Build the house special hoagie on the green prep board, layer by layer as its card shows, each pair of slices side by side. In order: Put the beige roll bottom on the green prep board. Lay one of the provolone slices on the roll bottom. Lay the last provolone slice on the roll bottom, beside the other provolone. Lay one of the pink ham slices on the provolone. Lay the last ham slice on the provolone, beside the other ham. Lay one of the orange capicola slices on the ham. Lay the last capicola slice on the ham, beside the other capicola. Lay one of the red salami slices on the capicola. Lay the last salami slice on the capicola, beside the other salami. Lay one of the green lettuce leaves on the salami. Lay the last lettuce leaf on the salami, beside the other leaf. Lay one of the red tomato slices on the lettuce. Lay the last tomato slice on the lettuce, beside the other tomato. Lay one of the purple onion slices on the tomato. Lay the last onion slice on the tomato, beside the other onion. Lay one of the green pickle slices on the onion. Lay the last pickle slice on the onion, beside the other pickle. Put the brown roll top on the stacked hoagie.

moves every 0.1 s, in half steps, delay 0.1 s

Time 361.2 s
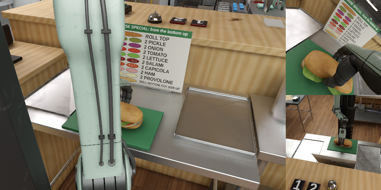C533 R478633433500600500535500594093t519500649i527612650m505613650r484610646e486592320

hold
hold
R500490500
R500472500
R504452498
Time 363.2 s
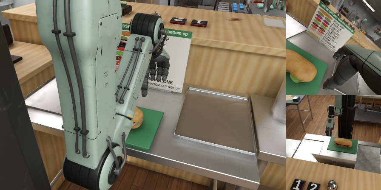C533 R511599423500600500535500594098t519497649i527614650m505615650r484615646e479593328

hold
hold
hold
hold
hold
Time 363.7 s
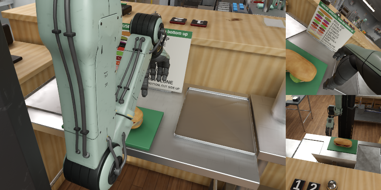C533 R511599423500600500535500594098t519497649i527614650m505615650r484615646e479593328

hold
hold
hold
hold
hold
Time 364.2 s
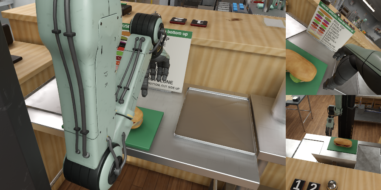C533 R511599423500600500535500594098t519497649i527614650m505615650r484615646e479593328

done
